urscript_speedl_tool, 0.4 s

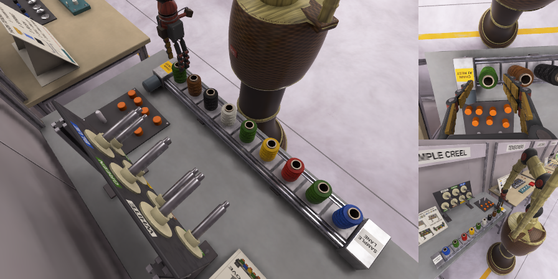R -145 665 758, 1 100 0, 66 0 -75, 77. Base. Camera 820, -2 86 50, 100 2 0

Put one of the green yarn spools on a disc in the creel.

speedl(in_tool([-0.001, 0.000, 0.096, 0.00, 0.00, 0.00]), a=5)
rq_move(106)
set_base([0.000, 0.000, 0.000])
